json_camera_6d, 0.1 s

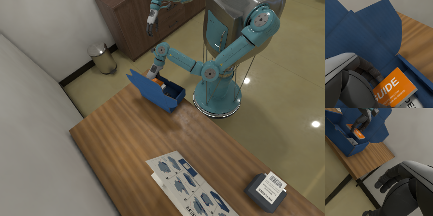R -60 -532 1188, 6 57 82, -54 71 -45, 50, tips 15 14 125, 21 79 126, 4 80 126. L -50 -158 1058, 12 48 87, 63 -71 30, 51, tips 16 -6 124, 21 -73 126, 4 -73 125. Base. Camera 960, -14 -46 -88
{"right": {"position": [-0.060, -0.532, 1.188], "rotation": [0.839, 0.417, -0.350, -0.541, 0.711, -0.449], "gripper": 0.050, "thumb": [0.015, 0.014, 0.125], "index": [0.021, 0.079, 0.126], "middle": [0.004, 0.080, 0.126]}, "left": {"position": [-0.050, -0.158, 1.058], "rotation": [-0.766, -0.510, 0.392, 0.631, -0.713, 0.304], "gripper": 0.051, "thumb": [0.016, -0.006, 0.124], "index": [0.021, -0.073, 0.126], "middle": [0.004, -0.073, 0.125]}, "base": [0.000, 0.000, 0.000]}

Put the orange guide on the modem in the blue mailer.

{"right": {"position": [-0.060, -0.532, 1.189], "rotation": [0.839, 0.417, -0.350, -0.541, 0.712, -0.449], "gripper": 0.050, "thumb": [0.016, 0.014, 0.125], "index": [0.021, 0.080, 0.126], "middle": [0.004, 0.080, 0.126]}, "left": {"position": [-0.048, -0.154, 1.064], "rotation": [-0.768, -0.507, 0.390, 0.628, -0.716, 0.305], "gripper": 0.036, "thumb": [0.015, -0.019, 0.124], "index": [0.021, -0.066, 0.125], "middle": [0.005, -0.069, 0.124]}, "base": [0.000, 0.000, 0.000]}
